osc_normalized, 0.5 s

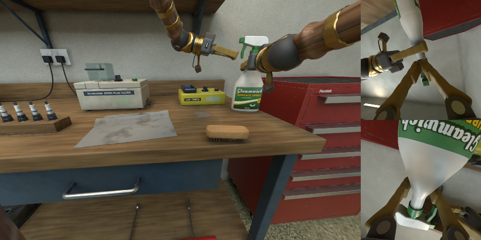R 731 188 1033, 85 51 -10, -51 86 -1, 40. L 687 246 1073, 49 -83 -26, 86 51 0, 0. Camera 159 60 1021, 71 60 -37, 65 -76 -1

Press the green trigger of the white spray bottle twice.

[-0.017, 0.029, -0.053, 0.008, -0.008, 0.000, 0.61, 0.070, -0.115, 0.002, 0.000, 0.000, 0.000, 1.00]
